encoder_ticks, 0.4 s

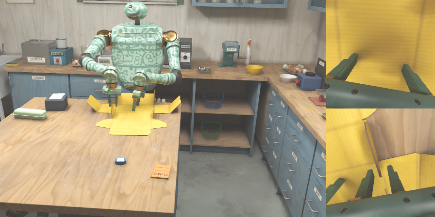R joints 74 20 -80 70 111 -109 83, 519 -120 59, -11 1 -99, 1 -100 -1, 30. L joints 46 11 -57 89 86 -117 -2, 434 15 16, -3 -16 -99, -99 16 0, 96. Torso joints 383. Base. Camera 2470 198 764, -94 0 -35, -1 100 2
2889,2274,1134,2846,3306,813,2998,30,2574,2176,1399,3057,3030,712,2024,96,383,0,0,2048

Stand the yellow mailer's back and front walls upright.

2918,2109,1181,2464,3235,871,2750,30,2562,2177,1399,3050,3008,731,2006,96,382,0,0,2048
